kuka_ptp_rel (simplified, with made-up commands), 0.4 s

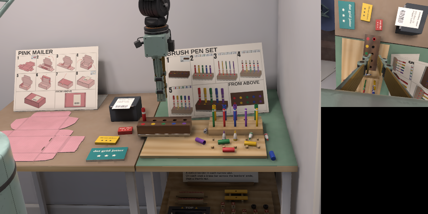R joints 27 51 97 1 32 -117, 760 -377 945, 0 1 -100, 100 -1 0, 24. Torso joints 252. Base. Camera -761 -641 1519, 91 16 -38, 14 -99 -9

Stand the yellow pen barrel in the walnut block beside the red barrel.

PTP_REL {A1 5.92, A2 4.54, A3 -12.26, A4 -0.45, A5 7.81, A6 -5.11}
